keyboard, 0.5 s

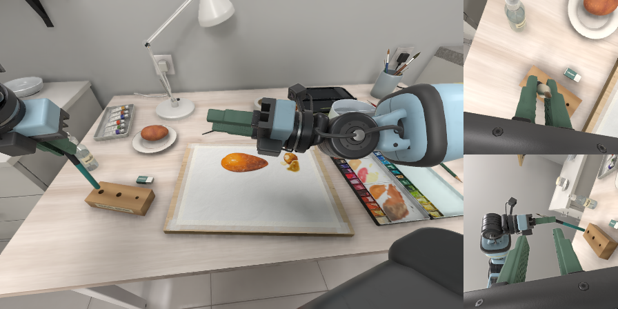R -25 190 272, -98 0 20, 11 84 52, 32. L -334 254 271, -10 91 40, 97 0 24, 11. Base. Head -21 45. Camera 437, 0 71 71, 100 0 0

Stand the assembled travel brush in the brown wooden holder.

L> f7 s1 x11
